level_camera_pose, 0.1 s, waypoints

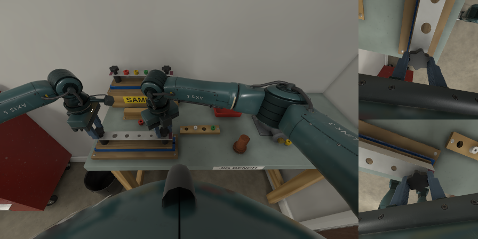R -56 444 329, 3 100 1, 84 -4 54, 35. L -299 440 328, -1 100 0, 3 0 -100, 35. Base. Head 0 49. Camera 556, 0 75 66, 100 0 0
R486611332503600501584496554035 L425610332499600500503500400035 B500500500 E500500

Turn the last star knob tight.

R486611332504600503600496503026 L426610332499600499452499412000 E501500
